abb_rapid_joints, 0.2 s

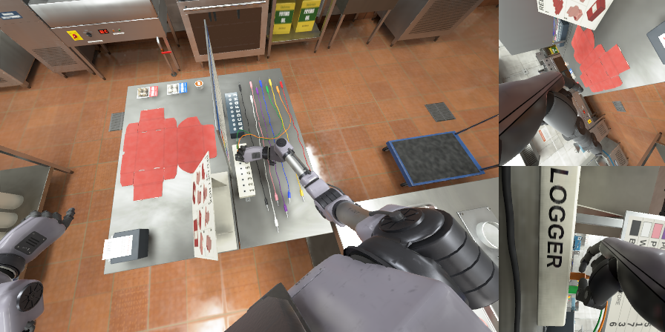R joints 7 16 74 100 -53 -153, 558 -204 58, 88 23 -42, -11 95 30, 3, tips 13 34 107, 22 60 110, 5 45 63, -12 44 56, -28 40 51. L joints 3 55 123 49 -59 -72, 546 431 353, 77 41 -49, -28 90 33, 71, tips 15 12 123, 26 -104 124, 5 -44 74, -11 -40 66, -27 -37 59. Torso joints 559. Base. Head -34 69. Camera 206 -31 843, 30 -20 -93, -57 -82 0
T_ROB_R: MoveAbsJ [7.5,15.7,74.4,99.8,-53.5,-152.8], vmax, fine, tool0;
T_ROB_R: g_MoveTo 2.7;
T_ROB_R: Set_thumb [13.2,34.4,106.9];
T_ROB_R: Set_index [22.0,59.5,109.8];
T_ROB_R: Set_middle [5.0,44.7,62.5];
T_ROB_R: Set_ring [-11.8,43.6,55.8];
T_ROB_R: Set_little [-27.7,40.0,50.8];
T_ROB_L: MoveAbsJ [3.4,55.3,123.4,48.7,-58.8,-72.4], vmax, fine, tool0;
T_ROB_L: g_MoveTo 71.2;
T_ROB_L: Set_thumb [15.0,12.3,123.0];
T_ROB_L: Set_index [25.8,-104.4,124.5];
T_ROB_L: Set_middle [5.0,-43.6,74.2];
T_ROB_L: Set_ring [-11.3,-40.1,66.2];
T_ROB_L: Set_little [-27.0,-37.3,59.4];
Set_torso [558.6];
Set_base [0.0,0.0,0.0];
Set_head [-34.4,68.8];

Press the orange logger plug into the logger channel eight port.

T_ROB_R: MoveAbsJ [1.1,18.5,83.9,99.9,-51.3,-147.6], vmax, fine, tool0;
T_ROB_R: g_MoveTo 6.7;
T_ROB_R: Set_thumb [13.1,31.4,107.0];
T_ROB_R: Set_index [22.0,62.5,108.8];
T_ROB_R: Set_middle [5.0,44.6,62.6];
T_ROB_R: Set_ring [-11.9,43.5,55.9];
T_ROB_R: Set_little [-27.9,39.9,50.8];
T_ROB_L: MoveAbsJ [3.2,55.3,123.4,48.7,-58.7,-72.3], vmax, fine, tool0;
T_ROB_L: g_MoveTo 71.7;
T_ROB_L: Set_thumb [15.0,12.0,123.1];
T_ROB_L: Set_index [25.9,-104.4,124.4];
T_ROB_L: Set_middle [5.0,-44.0,74.1];
T_ROB_L: Set_ring [-11.1,-39.4,66.4];
T_ROB_L: Set_little [-26.9,-37.4,59.3];
Set_base [0.1,-0.1,0.0];
